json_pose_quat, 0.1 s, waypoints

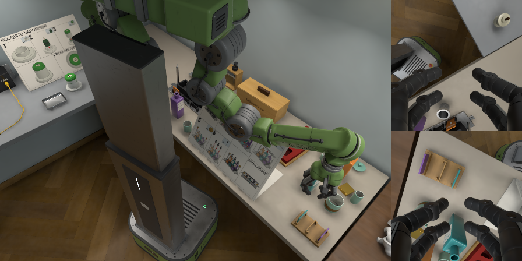R 95 -593 189, 1 1 -100, -20 98 0, 20, tips 19 -18 147, 18 18 147, -18 18 147, -18 -18 147. L 174 482 244, 0 0 -100, 75 67 0, 39, tips 18 28 147, 18 -28 147, -18 -28 147, -18 27 147. Base. Camera -528 -538 1039, 54 38 -75, 57 -82 -1
{"right": {"position": [0.095, -0.593, 0.189], "rotation": [0.007, -0.099, 0.995, 0.003], "gripper": 0.020, "thumb": [0.019, -0.018, 0.147], "index": [0.018, 0.018, 0.147], "middle": [-0.018, 0.018, 0.147], "ring": [-0.018, -0.018, 0.147]}, "left": {"position": [0.174, 0.482, 0.244], "rotation": [0.001, -0.409, -0.913, 0.001], "gripper": 0.039, "thumb": [0.018, 0.028, 0.147], "index": [0.018, -0.028, 0.147], "middle": [-0.018, -0.028, 0.147], "ring": [-0.018, 0.027, 0.147]}, "base": [0.000, 0.000, 0.000]}

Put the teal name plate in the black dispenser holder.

{"right": {"position": [0.076, -0.599, 0.173], "rotation": [0.002, -0.033, 0.999, 0.002], "ring": [-0.018, -0.018, 0.146]}, "left": {"position": [0.175, 0.482, 0.244], "rotation": [0.000, -0.413, -0.911, 0.001], "gripper": 0.040}}
